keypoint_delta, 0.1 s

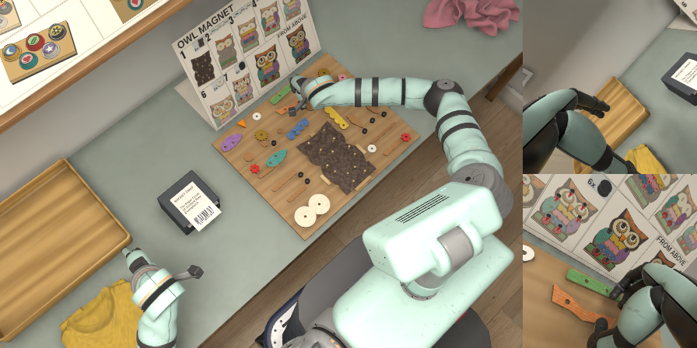R 128 1374 791, 0 100 0, -36 0 93, 18, tips 14 17 91, 14 58 92, 5 37 62. L -211 1140 247, 0 100 0, 67 0 -74, 81, tips 13 10 103, 18 -89 104, 3 -90 105. Base. Camera 1431, 2 93 38, 100 -2 0

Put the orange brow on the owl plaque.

R500504500497501505500500496t500502500i500499500m500500500 L500500500 B500500500
